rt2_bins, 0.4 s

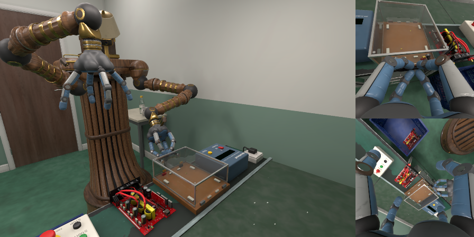R 742 -330 393, 0 0 -100, 0 100 0, 195, tips 0 -117 175, 85 0 179, 0 122 173, -70 0 179. L 767 -48 89, 76 -24 -60, 30 -69 66, 15, tips 0 20 173, 17 1 171, 0 -15 171, -15 0 171. Camera 1422 -556 500, -72 65 -26, 67 74 -2

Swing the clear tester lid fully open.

0 128 128 128 128 128 128 0 128 126 128 128 128 128 128 128 128 128 128 128 130 127 127 128 128 128 217 128 125 132 138 128 134 128 119 133 120 128 133
